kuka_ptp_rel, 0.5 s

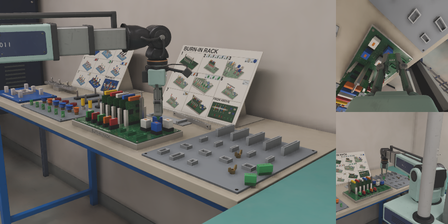R joints 20 91 76 77 0 -90 27, 628 -216 98, 2 -1 -100, -74 -68 -1, 16. Torso joints 679. Base. Camera -149 -1077 390, 67 70 -25, 73 -69 0

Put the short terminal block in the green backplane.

PTP_REL {A1 -7.27, A2 -0.82, A3 -35.5, A4 -35.5, A5 -0.18, A6 0.67, A7 39.89}
GRIP(0.0)
